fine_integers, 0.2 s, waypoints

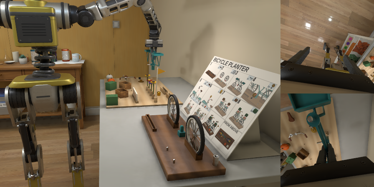R 214 -665 186, 0 0 -100, -12 -99 0, 7. L 354 196 382, 0 0 -100, 0 -100 0, 110. Base. Camera -1182 -149 404, 91 -28 -30, -29 -96 1
21449,-66525,18586,-31346,1818,-26,720,35353,19575,38175,31415,26,-1,11000,0,0,0

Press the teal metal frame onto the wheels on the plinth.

21436,-66538,18612,-31355,1827,-38,16,35346,19571,38175,31415,26,0,11000,1,1,-287
